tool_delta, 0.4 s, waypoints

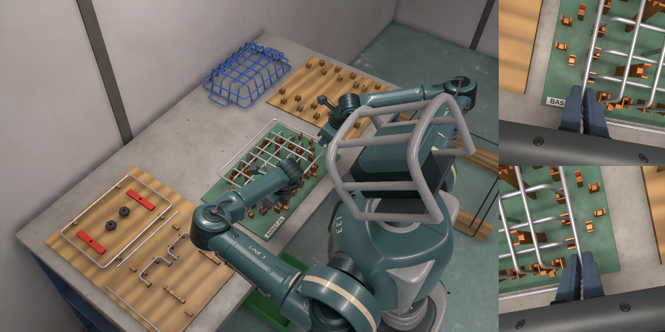R 209 1188 1098, -27 94 21, 61 0 79, 5. L 21 1190 855, -27 94 21, 62 0 79, 5. Base. Camera 1290, -2 77 64, 100 3 0

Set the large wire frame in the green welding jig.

R496499516500500501495 L495500515499500500495 B500500500
